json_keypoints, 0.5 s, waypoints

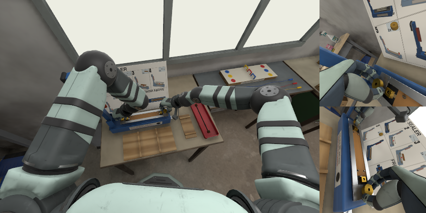R 520 -3 105, -1 0 -100, 53 85 0, 18, tips 12 25 104, 19 56 105, 5 55 104, -9 34 49. L 454 241 105, 0 1 -100, -8 -100 -1, 18, tips 14 -24 104, 20 -54 105, 5 -55 105, -8 -33 51. Base. Head 4 57. Camera 126 3 758, 54 4 -84, 7 -100 0
{"right": {"points": [521.2, -3.7, 224.5, 510.3, -19.1, 104.5, 530.2, 12.9, 104.5], "thumb": [11.8, 25.4, 103.6], "index": [19.3, 56.1, 104.8], "middle": [5.0, 55.3, 104.5], "ring": [-8.6, 34.0, 49.2]}, "left": {"points": [454.5, 239.9, 224.6, 453.0, 221.9, 104.5, 455.9, 259.4, 104.8], "thumb": [13.5, -24.4, 104.1], "index": [20.0, -54.1, 104.9], "middle": [4.7, -55.1, 105.0], "ring": [-8.1, -33.5, 50.6]}, "base": [0.0, 0.0, 0.000], "head": [0.069, 0.994]}

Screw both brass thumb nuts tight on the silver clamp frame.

{"right": {"points": [521.6, -3.5, 225.5, 510.4, -1.6, 105.4, 533.3, -2.0, 105.5], "thumb": [14.2, 38.5, 99.5], "index": [18.4, 48.9, 102.8], "middle": [4.9, 49.3, 102.5], "ring": [-8.6, 35.5, 46.7]}, "left": {"points": [454.0, 241.4, 225.0, 443.2, 235.8, 105.1, 463.2, 246.2, 104.9], "thumb": [13.5, -39.4, 99.1], "index": [19.0, -47.6, 103.2], "middle": [4.9, -48.3, 102.2], "ring": [-8.1, -34.5, 48.0]}}
